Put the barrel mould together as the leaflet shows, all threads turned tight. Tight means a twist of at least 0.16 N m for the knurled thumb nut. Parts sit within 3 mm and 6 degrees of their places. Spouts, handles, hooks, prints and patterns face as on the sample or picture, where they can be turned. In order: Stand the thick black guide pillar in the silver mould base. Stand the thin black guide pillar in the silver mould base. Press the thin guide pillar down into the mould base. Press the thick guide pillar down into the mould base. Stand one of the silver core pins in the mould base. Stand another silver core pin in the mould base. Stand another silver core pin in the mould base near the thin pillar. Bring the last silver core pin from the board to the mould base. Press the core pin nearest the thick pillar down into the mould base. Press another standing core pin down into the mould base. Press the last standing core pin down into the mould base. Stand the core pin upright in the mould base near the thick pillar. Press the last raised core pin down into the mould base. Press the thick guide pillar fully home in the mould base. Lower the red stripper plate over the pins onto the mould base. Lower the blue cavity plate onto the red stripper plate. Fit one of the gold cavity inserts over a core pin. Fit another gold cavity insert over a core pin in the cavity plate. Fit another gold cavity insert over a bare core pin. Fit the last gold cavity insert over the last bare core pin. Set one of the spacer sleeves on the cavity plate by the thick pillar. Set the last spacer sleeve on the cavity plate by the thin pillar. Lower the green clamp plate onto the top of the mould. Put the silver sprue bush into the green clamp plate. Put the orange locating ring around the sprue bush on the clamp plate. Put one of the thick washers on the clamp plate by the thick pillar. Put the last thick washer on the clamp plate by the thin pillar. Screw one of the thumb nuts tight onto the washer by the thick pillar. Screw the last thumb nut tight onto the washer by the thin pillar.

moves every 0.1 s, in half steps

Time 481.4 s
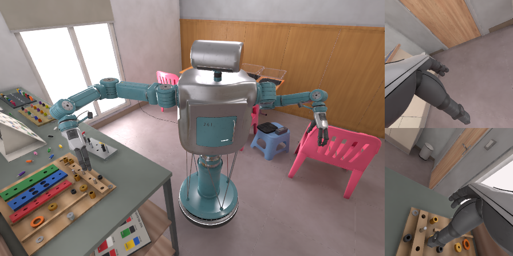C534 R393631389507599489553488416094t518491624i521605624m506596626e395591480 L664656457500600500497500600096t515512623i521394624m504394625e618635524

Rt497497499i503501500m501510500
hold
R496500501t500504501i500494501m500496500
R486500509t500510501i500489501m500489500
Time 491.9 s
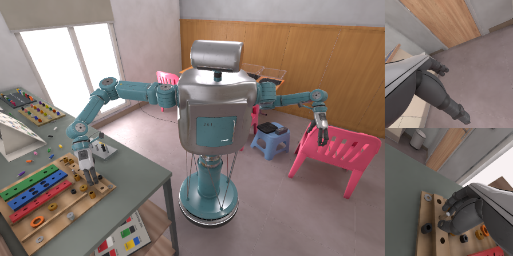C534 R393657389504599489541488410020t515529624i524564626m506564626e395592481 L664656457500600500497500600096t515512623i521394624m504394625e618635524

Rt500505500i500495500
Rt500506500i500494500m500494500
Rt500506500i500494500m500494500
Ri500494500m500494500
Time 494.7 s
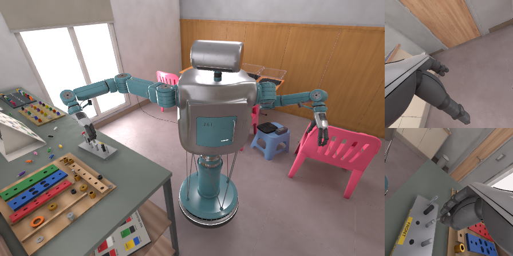C534 R370643448509599489568486428000t516539624i524554625m506554625e405593504 L664656457500600500497500600096t515512623i521394624m504394625e618635524

R467538577501488502500
R477548553503490500500
R487546529503494500500
R495534509503496500500
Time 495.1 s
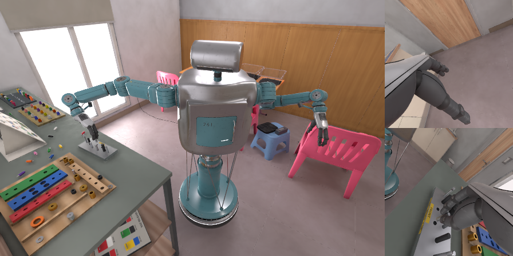C534 R366651457510599490572486432000t516539624i524554625m506554625e404597503 L664656457500600500497500600096t515512623i521394624m504394625e618635524

R498516501
hold
R500500500
hold
R500500500498500501500
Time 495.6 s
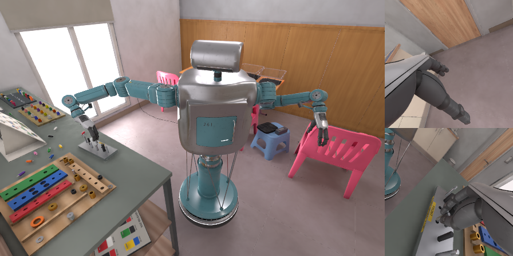C534 R366653457510599491573487432000t516539624i524554625m506554625e404598502 L664656457500600500497500600096t515512623i521394624m504394625e618635524

R502502499495500504500
R500504497494500505500
R500504497494502505500
R500506497495502504500
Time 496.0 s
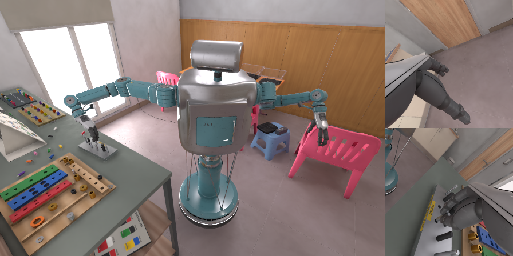C534 R366654457506599487572486432000t516539624i524554625m506554625e405599504 L664656457500600500497500600096t515512623i521394624m504394625e618635524

R502508499497500503500
R500512500t500509497
R500514500
R500512500
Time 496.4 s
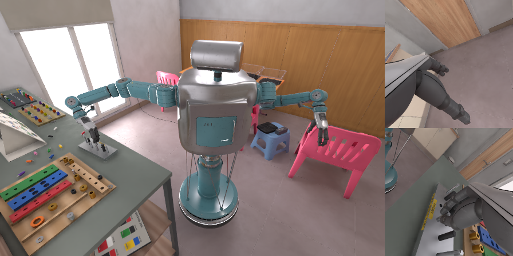C534 R366656456506599486573486433000t515539624i524554625m506554625e405600505 L664656457500600500497500600096t515512623i521394624m504394625e618635524

hold
hold
hold
R500502500t501508497i499497498m500497498
R500500500t500501499i499502499m501502499
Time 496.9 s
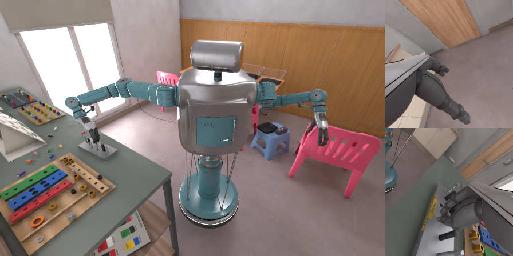C534 R366656457505599486573486433000t515539624i524554625m506554625e405600505 L664656457500600500497500600096t515512623i521394624m504394625e618635524

R500498500t500494500i501508500m501508500
R500494500t500491501i501509501m501509501
R500478500t500490501i500508501m500509501
R501462494t500494501m500505501
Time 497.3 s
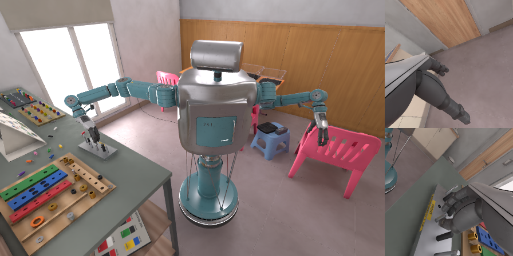C534 R366653456506599486573486433018t515530624i524563626m506564625e405599505 L664656457500600500497500600096t515512623i521394624m504394625e618635524

R497460466t500498500i499501500m500501500
R496468433502500499500
R496480407503500497500
R495488397503500497500
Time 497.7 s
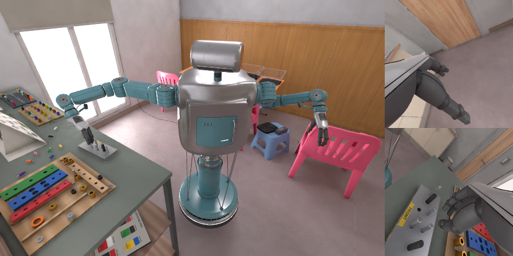C534 R365647444506599487573487433019t515530624i524564625m507564626e402597499 L664656457500600500497500600096t515512623i521394624m504394625e618635524

R495490394503500497500
R495492394
R495494394502500499500
R495494394503500500500
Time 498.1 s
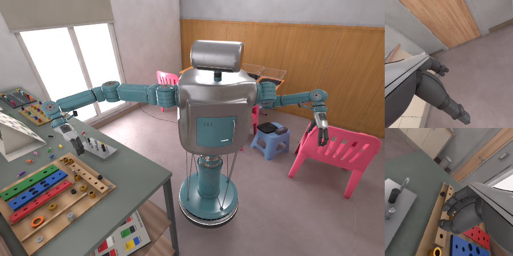C534 R364645419508599490573487432019t515530624i524564625m507564625e395596483 L664656457500600500497500600096t515512623i521394624m504394625e618635524

R496496402503500500500
R496502414502500499500
R497510440
R498516463500500500500
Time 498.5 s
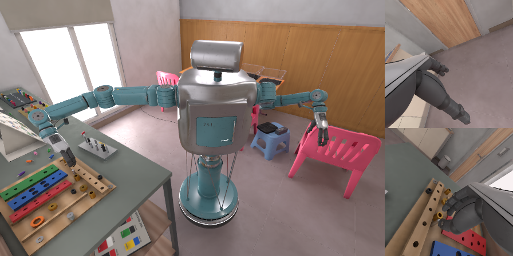C534 R364646403509599491573487432019t515530624i524564625m507564625e393596466 L664656457500600500497500600096t515512623i521394624m504394625e618635524

R497512484
R499506496
hold
hold
